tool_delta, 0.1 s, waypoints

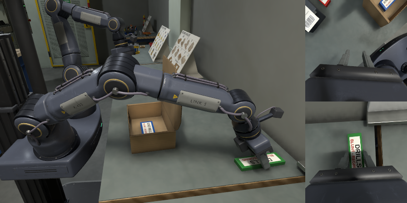R 318 444 488, 46 89 7, 16 0 -99, 45. L -129 299 969, 19 97 -17, -67 0 -74, 40. Base. Camera 462, -1 43 90, 100 3 0

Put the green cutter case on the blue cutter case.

R517503457500500500490 L500500500500500501500 B500501500
